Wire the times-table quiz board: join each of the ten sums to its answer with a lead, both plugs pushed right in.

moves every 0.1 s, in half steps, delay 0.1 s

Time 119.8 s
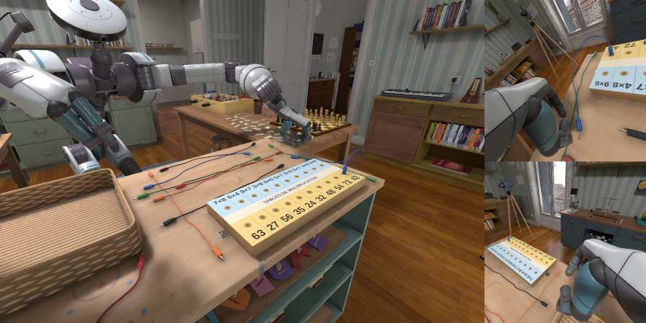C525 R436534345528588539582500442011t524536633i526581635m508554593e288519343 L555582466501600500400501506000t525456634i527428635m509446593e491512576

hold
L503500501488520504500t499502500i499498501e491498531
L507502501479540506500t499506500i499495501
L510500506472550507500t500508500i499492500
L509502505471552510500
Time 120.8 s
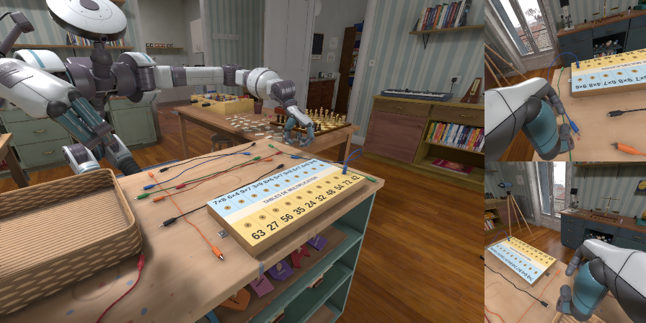C525 R436534345528588539582500442011t524536633i526581635m508554593e288519343 L557582465478595476422498562011t524464633i526420635m509446593e487521590

L511502499478552522500
L510504497481552525500
L512502496482552527500
L512500496486550527500
L513504498490546525500
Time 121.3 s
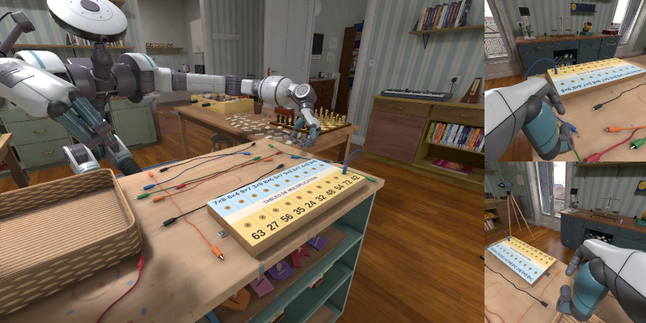C525 R436534345528588539582500442011t524536633i526581635m508554593e288520342 L559582465450583477456498590011t524464634i526420635m509446593e491533570

L512510496494532519500
L512524496498516510500
L509522500
hold
hold
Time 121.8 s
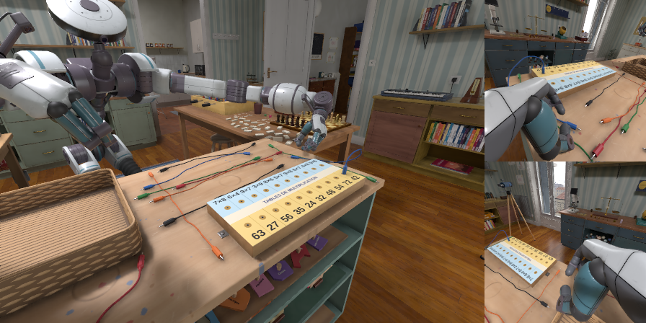C525 R436535345528588539582500442011t524536633i526581635m508554593e288520342 L561586465438577484474498596011t524464634i526419635m509446593e493537552

hold
hold
hold
L486506494500498500500
L471512490500494500500e495504549
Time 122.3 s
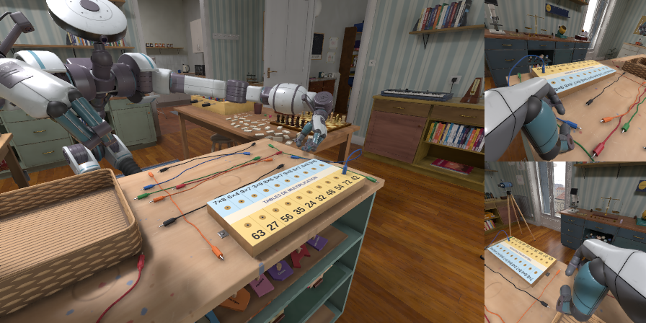C525 R436535345528588539582500442011t524536633i526581635m508554593e288520342 L561586465438577485474498596011t524464634i526419635m509446593e493537553

L469518491e494506550
L478518495e495508531
L485522496e496512515
L491518495e497508508
hold
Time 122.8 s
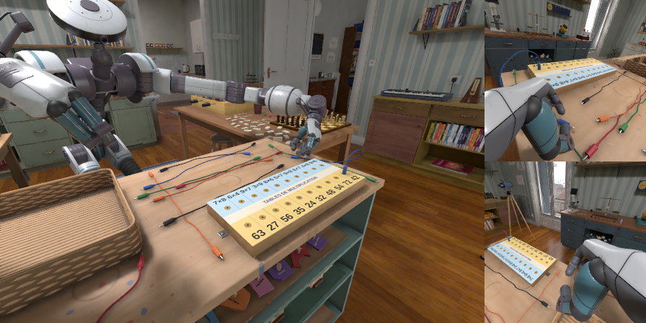C525 R436534345528588539582500442011t524536633i526581635m508554593e288520342 L555590463438577483471498596011t524464634i526419635m509446593e492539561

L498504501
hold
hold
hold
L500502500
L500506500
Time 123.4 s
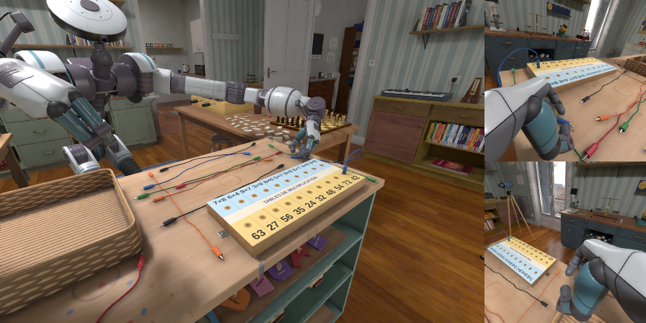C525 R436535345528588539582500442011t524536633i526581635m508554593e288520342 L555591463438577483471498596011t524464634i526419635m509446593e492539561

L500508500
L502508499
L502508499
L500510500
L500510500
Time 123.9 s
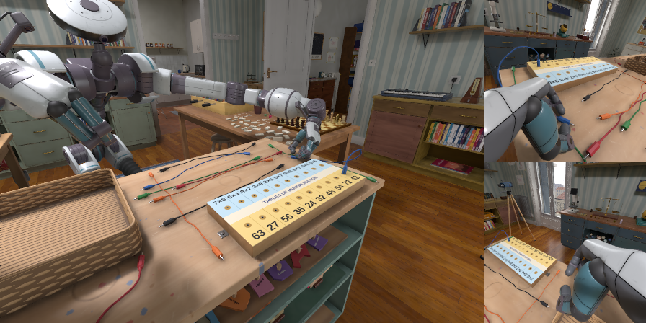C525 R436535345528588539582500442011t524536633i526581635m508554593e288520342 L555593463438577483471498596011t524464634i526419635m509446593e492540560

L500510500
L500510500
L500510500
L500500500
hold
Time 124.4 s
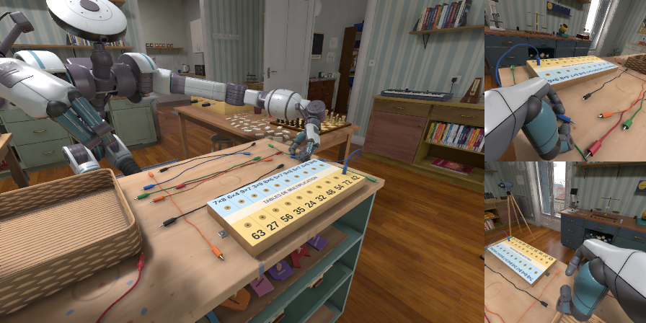C525 R435534345528588539582500442011t524536633i526581635m508554593e288520342 L555595462438577483471498596011t524464634i526419635m509446593e492541559

hold
hold
hold
hold
Lt500497500
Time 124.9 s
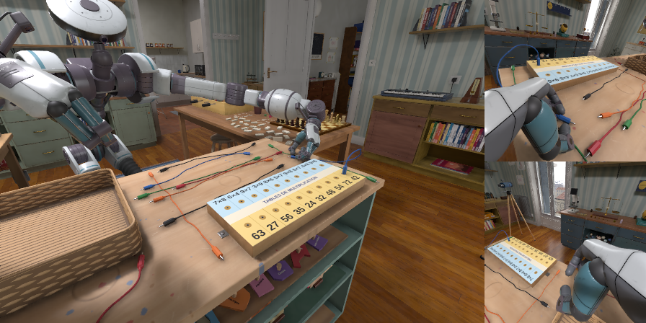C525 R436534345528588539582500442011t524536633i526581635m508554593e288520342 L555594463438577483471498596011t524464634i526419635m509446593e492541560

Lt500494500
hold
hold
hold
Lt500499500
Lt500498500
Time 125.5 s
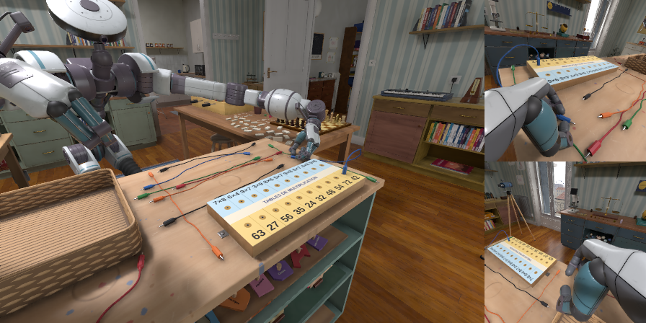C525 R436534345528588539582500442011t524536633i526581635m508554593e288520342 L555594463438577483471498596004t524457634i526419635m509446593e492541560

Lt500498500
Lt500497500
hold
Lt500497499
hold
Lt500498500
Lt500498500
hold
Lt500502500
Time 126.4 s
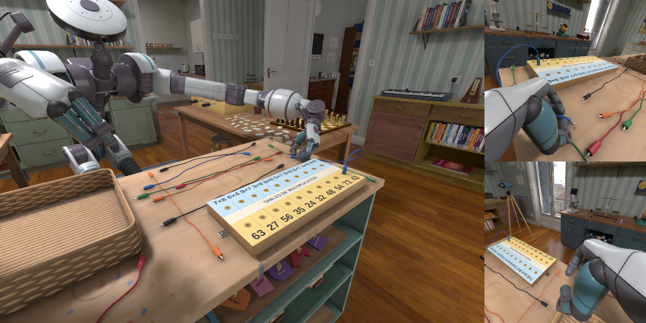C525 R436534345528588539582500442011t524536633i526581635m508554593e288520342 L555594463438577483471498596000t524453633i526419635m509446593e492541560

Lt500500499i500504499m500500498
Lm500501496
Lt500498499
Lm500500496
Lm500500496
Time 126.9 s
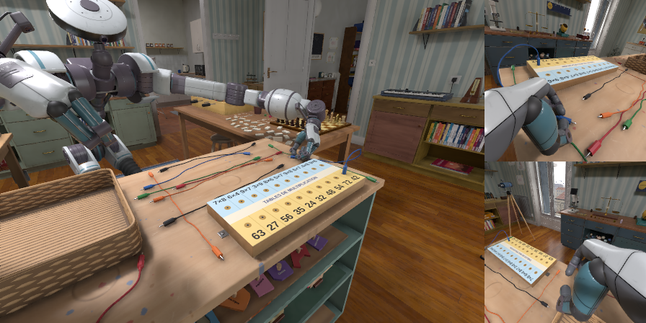C525 R436534345528588539582500442011t524536633i526581635m508554593e288520342 L555594463438577483471498596000t524453633i526422634m509446589e492541560

Lt500498499i500502499m500500496
Lm500500496
Lt500498499i500502499m500500496
Lm500500496
Li500502500m500500497
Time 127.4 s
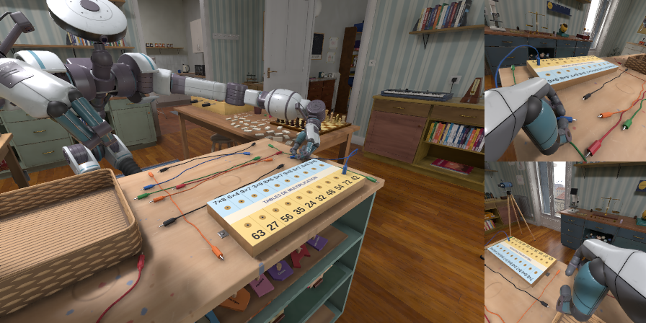C525 R436534345528588539582500442011t524536633i526581635m508554593e288520342 L555595463438577483471498596000t524452632i527424634m509446583e492541560

Lt500498500m500499497
Lt501498499
Lt501497499i501503499m500499498
L500498500t501496499m500499499
Li501504499
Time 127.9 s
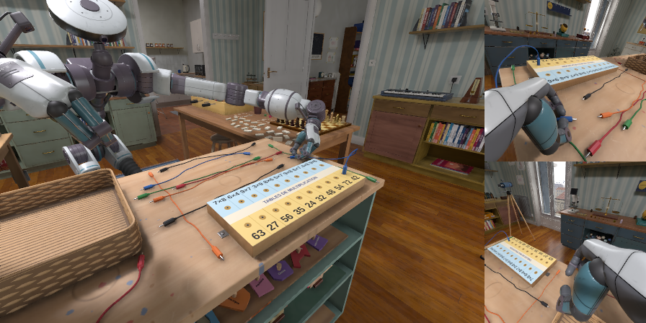C525 R436534345528588539582500442011t524536633i526581635m508554593e288520342 L555594463438577483471498596000t524451632i527424634m509445579e492541560

hold
Lt500495498i500505498
hold
hold
Lt501494497i501506498
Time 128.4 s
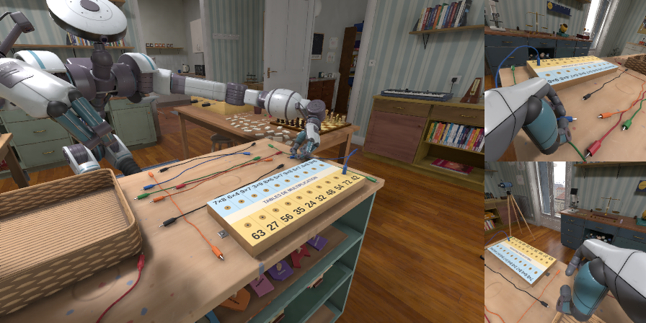C525 R436534345528588539582500442011t524536633i526581635m508554593e288520342 L555594463438577483471498596000t524451633i527424635m509444579e492541560

hold
hold
L490500494t501493497i501506497
L482500487
L476500483i501507497
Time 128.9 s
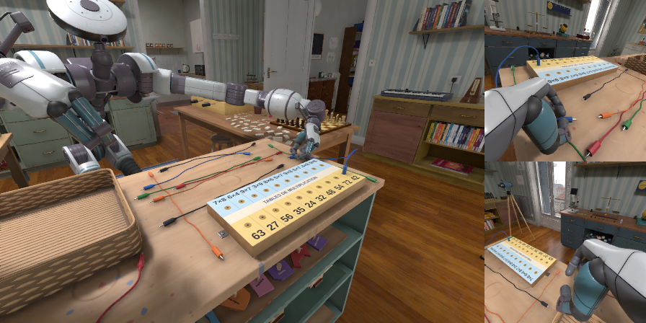C525 R436535345528588539582500442011t524536633i526581635m508554593e288520343 L554594462438577483471498596000t524451633i526424635m509444579e492541561

L479500486t501492496
L487500491
Li501508496
hold
hold
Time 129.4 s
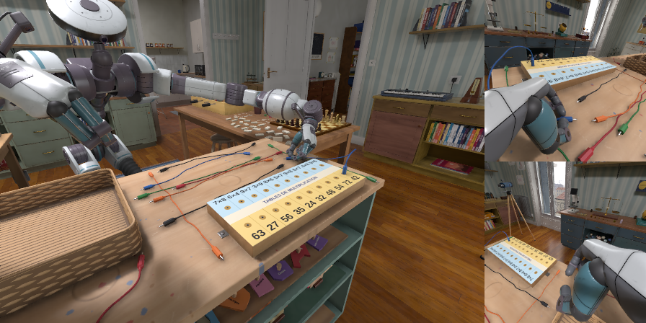C525 R436534345528588539582500442011t524536633i526581635m508554593e288520342 L550594459438577483471498596000t524451633i526424635m509444579e491541562

Lt502491496
Lt501496498i501504498
L501500497t500500499i500501500
L503500496t500501500i500499500
L503500496t500501500
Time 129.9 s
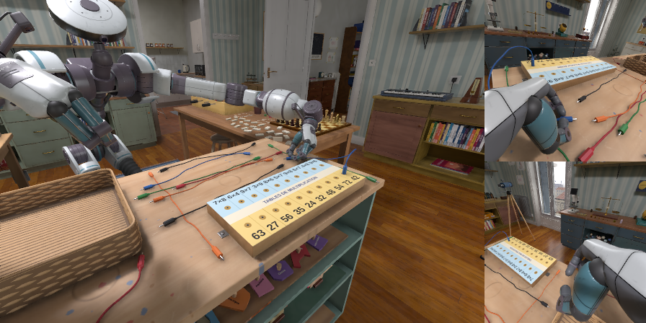C525 R436534345528588539582500442011t524536633i526581635m508554593e288520343 L550594459438577483471498596000t524451633i527425635m509444579e491541562

L503502496t500502500i500498500
L501506497i500498500
L500506500t500506501i499495500m500500501
Lt500510500m500501506
L500502500t500511500i500498500m500502509
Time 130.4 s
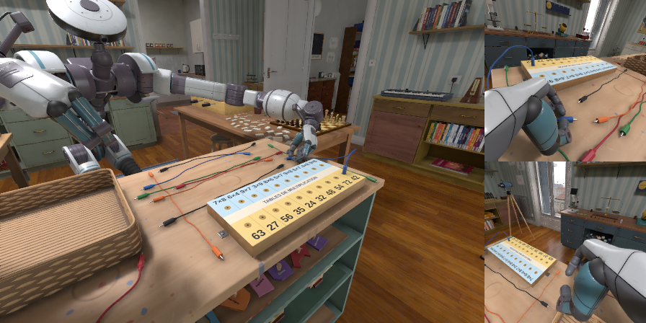C525 R436534345528588539582500442011t524536633i526581635m508554593e288520342 L551595459438577483471498596002t524455633i526421635m509444579e491542561

Lt500508500i500501500m500502509
Lt500502500m500500507
Lt500499500i500502500m500499506
Lm500499503
Lt500497499i500503499m500500499
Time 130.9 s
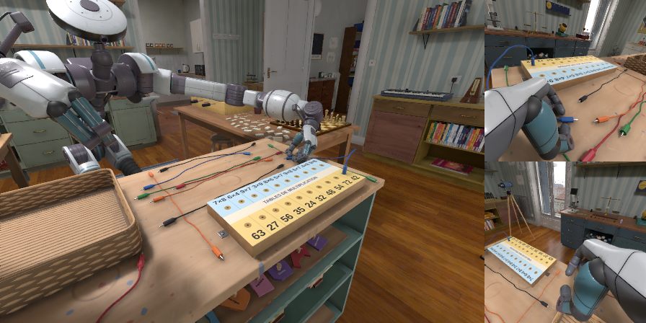C525 R436534345528588539582500442011t524536633i526581635m508554593e288520342 L551595459438577483471498596009t524463633i526421635m509446592e491542561

Li500502499m500500496
Lt500497499i500503499
Lt501496499i501503499m500500496
Lt500501501i500500501m500500504
Lt500499501i500502501
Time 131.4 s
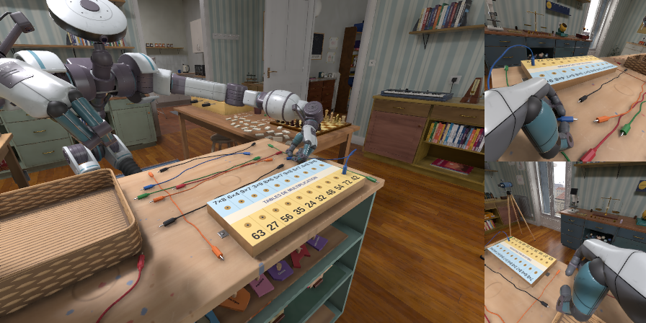C525 R436534345528588539582500442011t524536633i526581635m508554593e288520342 L551595459438577483471498596003t525459632i527425634m509446587e491542561

Lt499497501i500503501
Li501505500
Lt500496500i501505500
Lt500496500i500502500
Lt500498499i500503499
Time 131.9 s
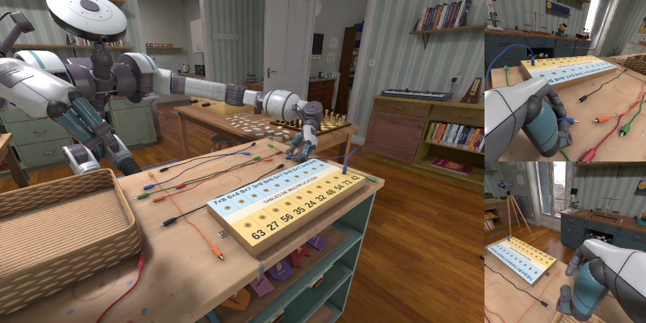C525 R436534345528588539582500442011t524536633i526581635m508554593e288520342 L551595459438577483471498596000t524457633i527428636m509446592e491542561

Lt501494497i501506497m500500497
Lt501490495i502510495m500501496
Lt501492496i502508496
Lt500495498i501505498m500500496
Lt500496498i500504498m500500496
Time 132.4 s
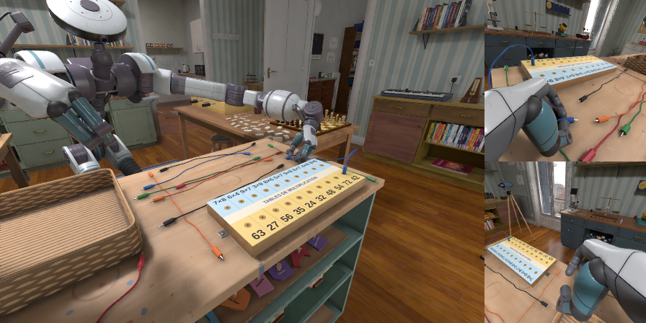C525 R436534345528588539582500442011t524536633i526581635m508554593e288520342 L551595459438577483471498596000t525456633i528430635m509447589e491542561

Lm500500496
Lm500500496
Lm500500496
hold
L497500499m500499497
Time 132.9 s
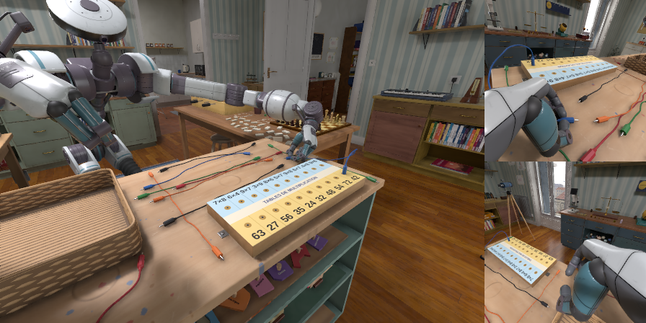C525 R436534345528588539582500442011t524536633i526581635m508554593e288520342 L551595459438577483471498596000t525456633i527430635m509446582e491542561

hold
hold
Lm500499498
hold
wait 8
L504484496
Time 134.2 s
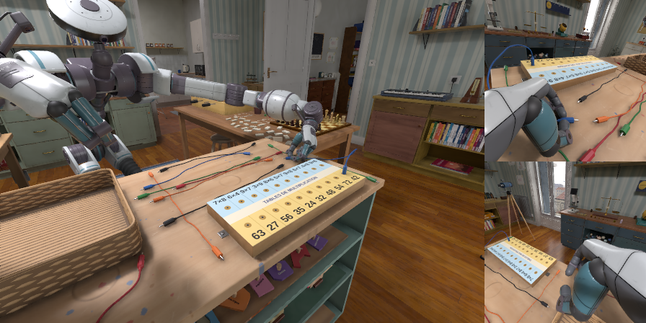C525 R436534345528588539582500442011t524536633i526581635m508554593e288520342 L550595458438577483471498596000t525456633i527430635m509444578e491542561

L506464490
L506438481502500495500
L505424478503502487500
L503398470506506472500e509436505
L499380467508508458500e508416516
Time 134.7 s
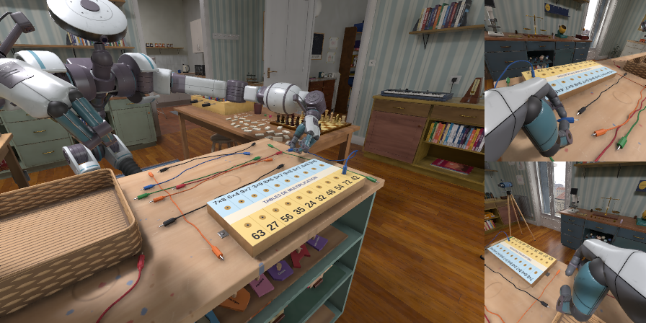C525 R436535345528588539582500442011t524536633i526581635m508554593e288520342 L552580454445582486473498596000t525456633i527430635m509444578e493534561

L496364464510508448500e507406519
L494364465509508446500e502414517
L494366461509508446500e499420507
L495370458508508449500e498422496
L498372452508508449500e496422484
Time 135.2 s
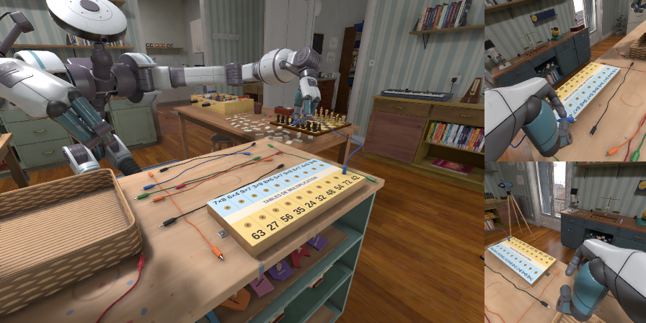C525 R436535345528588539582500442011t524536633i526581635m508554593e288520342 L553547445485599496479501598000t525456633i527430635m509444578e494512563

L502374445506508448500e497426475
L507384432505508446500e498432456
L512406420506508448500t500494497i501505497e496442446
L516448403505506446500t500493497i501506497
L516502398503506447500i501507497
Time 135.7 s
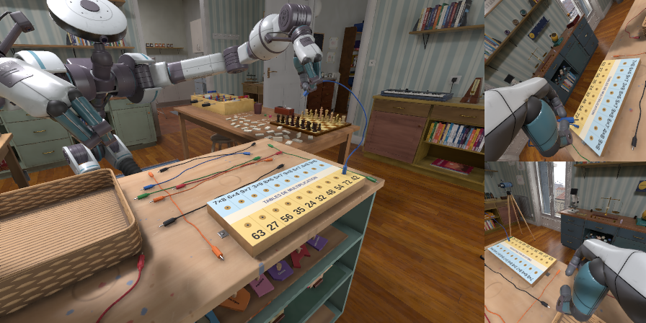C525 R435534345528588539582500442011t524536633i526581635m508554593e288520342 L557521427529596500487504599000t525456633i527430635m509444578e493496552

L507568419502506445500t500492496i501508496
Re498500501 L497614448502506445500t501491495i502509495e506540508
L487642473499506445500e508556525
L483642484497506448500t500490495e506556526
L481644489498506461500e506568517
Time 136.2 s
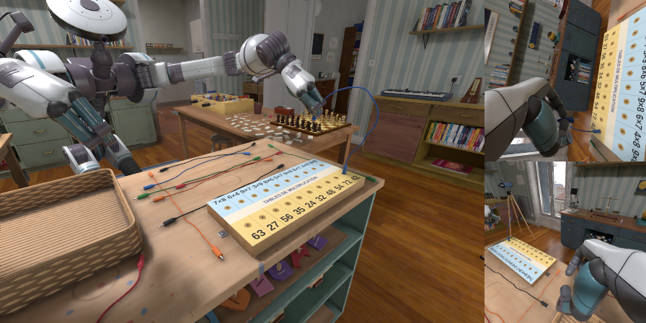C525 R436535345528588539582500442011t524536633i526581635m508554593e288520343 L558545414569573499494507600000t525456633i527430635m509444578e494505551

L483638488498504474500e505572502
L488622490e504568494
L493600495t500491496i501509496e501554497
L497574499
L498556501t500493497i501507497
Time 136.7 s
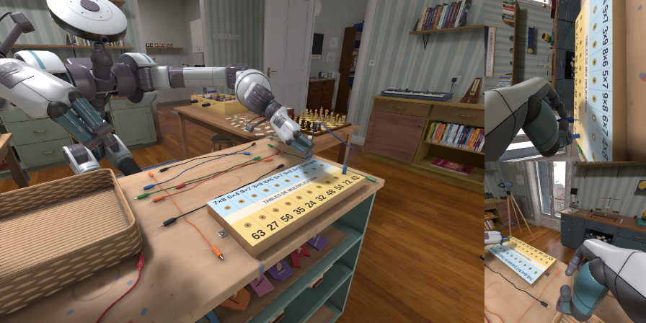C525 R436535345528588539582500442011t524536633i526581635m508554593e288521342 L555572412576564498496508600000t524456633i527430635m509444578e495520550

L500532500t500496498i501504498
hold
hold
hold
hold
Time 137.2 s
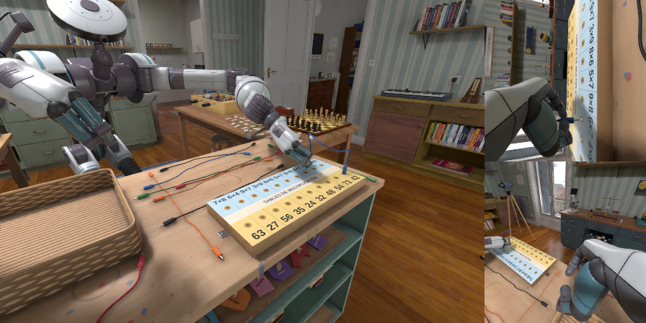C525 R436534345528588539582500442011t524536633i526581635m508554593e288521342 L555576412577564498496508600000t524456633i527430635m509444578e495522550

hold
hold
hold
hold
hold
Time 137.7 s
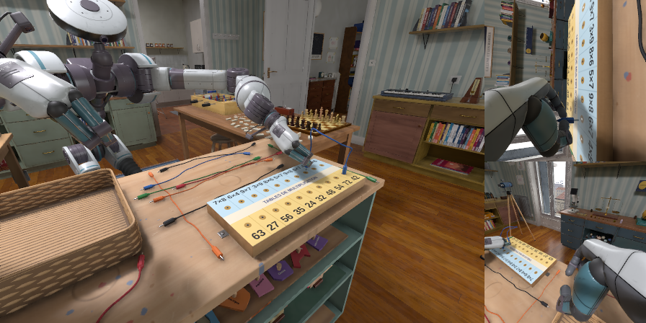C525 R436534345528588539582500442011t524536633i526581635m508554593e288521342 L555576412576564498496508600000t524456633i527430635m509444578e495522550

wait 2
L498504501497500499500
L498508501493500499500
L499512503490500498500
L501510502490500498500
L499510503
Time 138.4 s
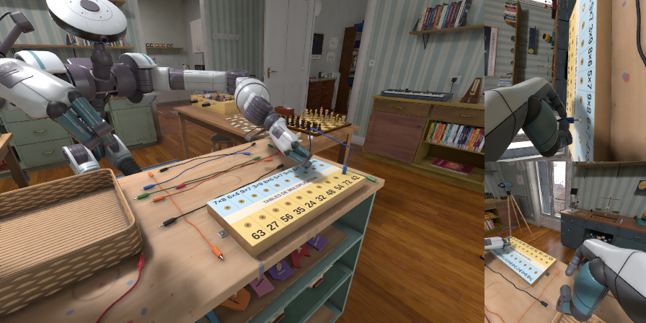C525 R436534345528588539582500442011t524536633i526581635m508554593e288521342 L555578412577564495496513599000t524456633i527430635m509444578e494526552

L496508502497500499500
L496506502
hold
Lt500495498i501506497
Lt500494498
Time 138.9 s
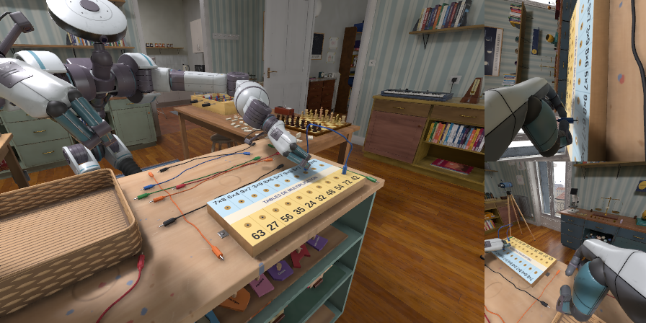C525 R435534345528588539582500442011t524536633i526581635m508554593e288521342 L554579413577563493497515599000t524456633i527430635m509444578e494528553

Lt500493497i501507496
Lt501491496i502509495
Lt501490496i502510495
hold
hold
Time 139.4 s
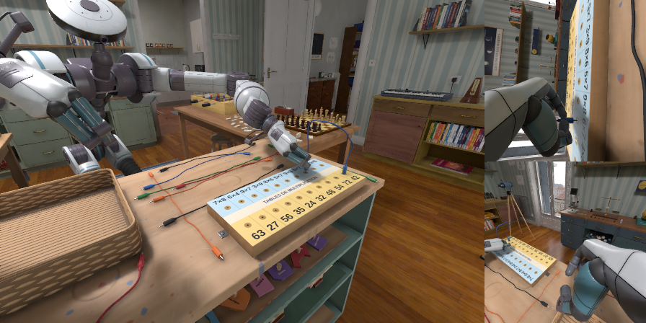C525 R436534345528588539582500442011t524536633i526581635m508554593e288521342 L554579413577563493497515599000t524455633i528429636m509444578e494528553

hold
hold
hold
hold
hold
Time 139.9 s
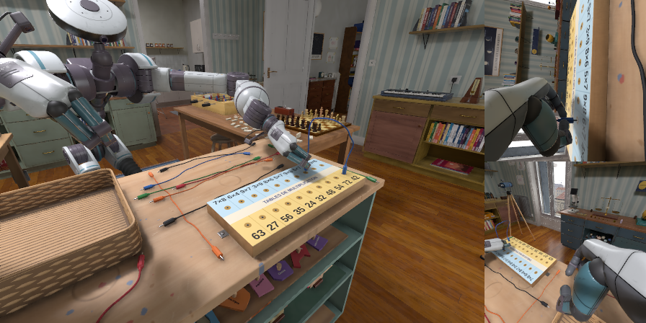C525 R436534345528588539582500442011t524536633i526581635m508554593e288521342 L554579413577563493496515599000t524455633i527429636m509444578e494528553

hold
hold
hold
hold
hold
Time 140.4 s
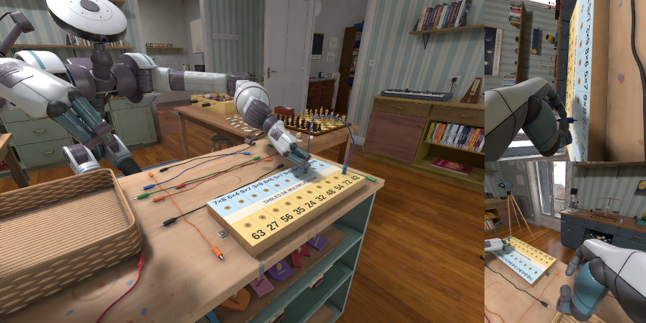C525 R436534345528588539582500442011t524536633i526581635m508554593e288521342 L554579413577563493496515599000t524455633i527429636m509444578e494528553

hold
hold
hold
hold
hold
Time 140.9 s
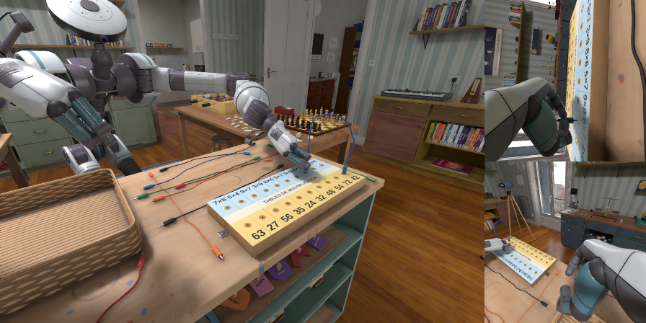C525 R436534345528588539582500442011t524536633i526581635m508554593e288521342 L554579413577563493496515599000t524455633i527429636m509444578e494528553

hold
hold
hold
hold
L502508499t502489494i502512493
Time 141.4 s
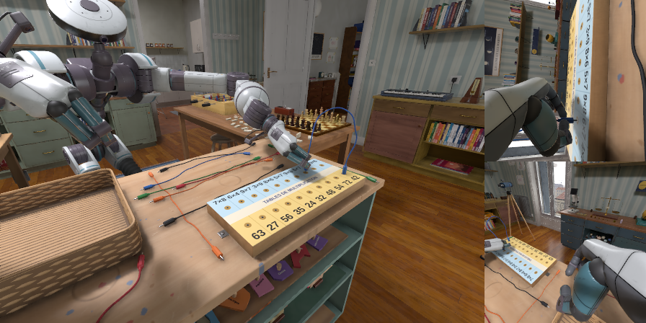C525 R436534345528588539582500442011t524536633i526581635m508554593e288521342 L554579413577563493496515599000t524455633i527429636m509444578e494528553

L502514499t502487493i503514492
L502518499t502486493
L502520499i502515491
L502520499
L502520499
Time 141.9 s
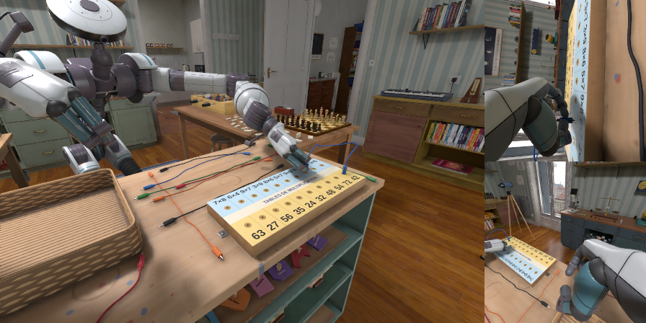C525 R435534345528588539582500442011t524536633i526581635m508554593e288521342 L554581413577563493496515599000t522455633i529429636m509444578e494529553

L502518499
L503522501e499502498
L503524501
L503522501
L503520501
